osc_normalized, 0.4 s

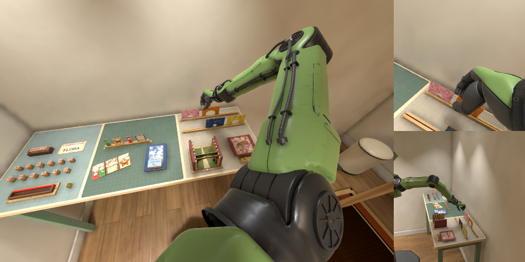R 538 -515 183, 26 11 -96, 85 -49 17, 18, tips 15 30 124, 24 63 126, 7 63 125, -10 40 66. Base. Head -43 49. Camera 107 -54 692, 48 -45 -76, -68 -73 0

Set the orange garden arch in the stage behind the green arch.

[0.175, -0.454, 0.220, 0.015, 0.097, -0.036, 0.62, 0.000, 0.000, 0.000, 0.000, 0.000, 0.000, 0.000, 0.000, 0.000, 0.000, 0.000, 0.000, 0.000, 0.000, 0.000, 0.000, 0.000]
